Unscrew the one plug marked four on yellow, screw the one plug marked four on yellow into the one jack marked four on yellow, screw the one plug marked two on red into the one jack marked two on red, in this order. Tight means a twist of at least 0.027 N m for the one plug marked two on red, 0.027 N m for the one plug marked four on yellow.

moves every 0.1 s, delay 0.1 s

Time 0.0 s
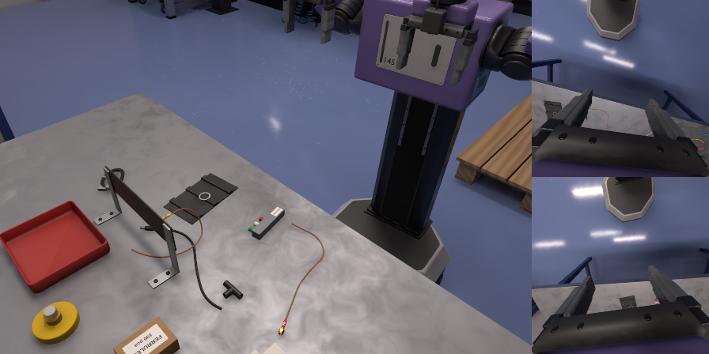C538 R524585492500600500577500436094e508544573 L576582432500600500576500436094e658542438

hold
B504500495
B514500482
B528499464
R496502498 L495502498 B541498448
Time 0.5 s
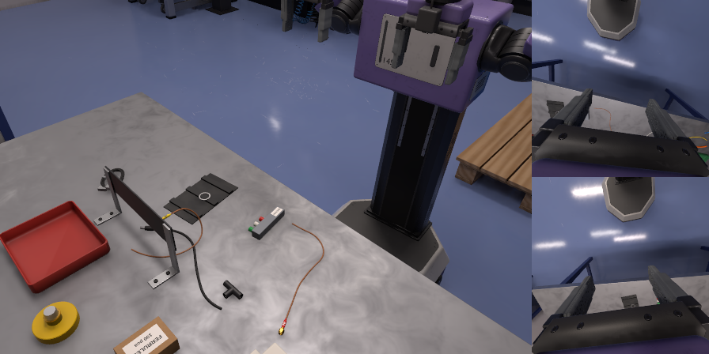C538 R520585493499600500573500432094e506544575 L568581431499600500573501432094e650542432

R494503498 B550497438
B554497433
B554497433
B549497438
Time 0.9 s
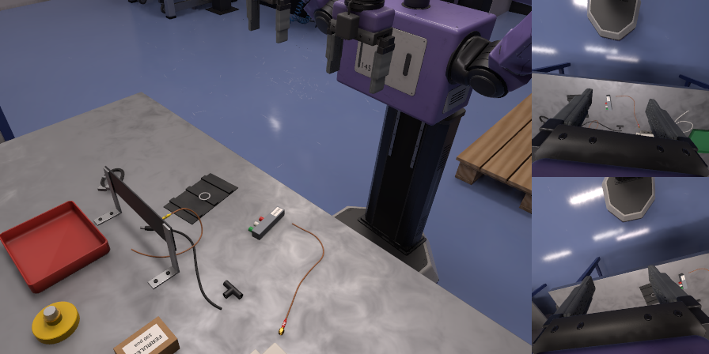C538 R493586498500600500558500418094e499544580 L527582427500600500557500418094e613542413

B541498449
B528499465
B514499483
hold
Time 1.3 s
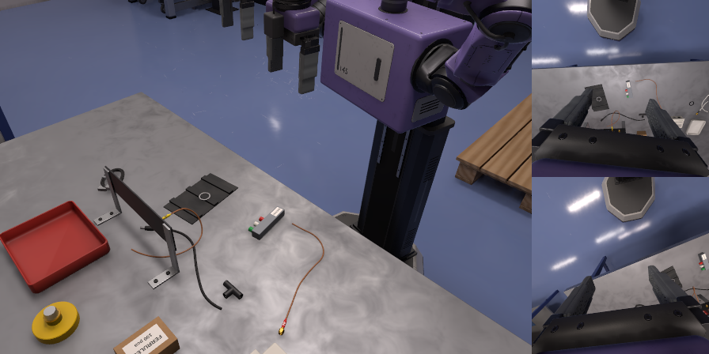C538 R482586502500600500550500413094e495544584 L510582428501600500550500413094e590542406

R506497500 L506497501
R503498500
hold
hold
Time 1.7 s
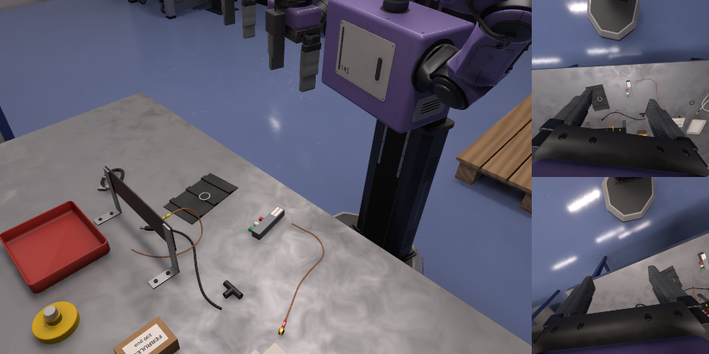C538 R483585502499600500550500414094e495544584 L512582428500600500550500413094e591542406

hold
L502500500
hold
hold
